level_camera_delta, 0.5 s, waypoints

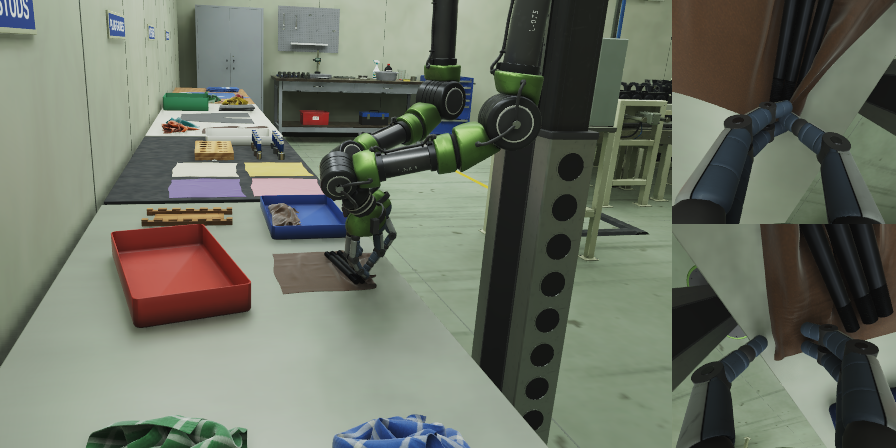R 103 476 1383, 0 100 0, -99 0 14, 37, tips 0 -27 145, 12 26 147, -12 26 147. L 77 460 1201, 0 99 10, 89 -5 45, 0, tips 0 3 144, 12 0 146, -12 0 146. Base. Camera 1316, 1 29 96, 100 -4 0

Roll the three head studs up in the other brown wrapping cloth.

R495506501500499500499t500500500i500500501m500500500 L500500500500500501500t500480489i500517490m500516490 B500499500
